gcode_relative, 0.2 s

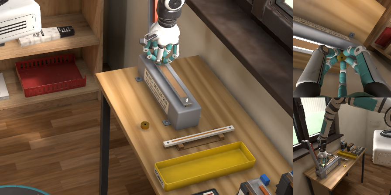R 619 -44 113, 3 13 -99, 72 68 11, 25, tips 0 -21 145, 19 -6 144, 11 16 144, -10 18 145, -20 -6 145. Base. Camera -294 -1064 1051, 50 59 -63, 80 -60 7

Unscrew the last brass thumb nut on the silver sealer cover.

G91 G1 X0.0 Y0.0 Z0.0 A0.5 B2.8 C-22.6 S24.6
M100 (little) 1.1 0.0 -0.9
